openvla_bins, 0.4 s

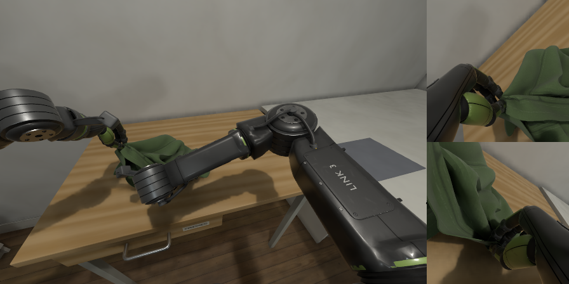R -99 124 512, 4 64 77, 23 -76 61, 0, tips 16 45 122, 24 55 125, 4 55 124, -12 51 122, -28 52 109. L -279 14 445, -2 67 74, 5 74 -67, 0, tips 18 -48 121, 21 -63 127, 4 -56 124, -12 -53 121, -28 -55 110. Base. Head -6 38. Camera 1212, 0 -79 -61

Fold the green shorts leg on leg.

134 106 115 134 117 116 0 128 128 128 128 128 128 128 128 128 128 128 128 128 128 128 133 122 129 130 128 128 0 128 128 128 128 128 128 128 128 128 128 128 128 128 128 128 128 128 128 128 128
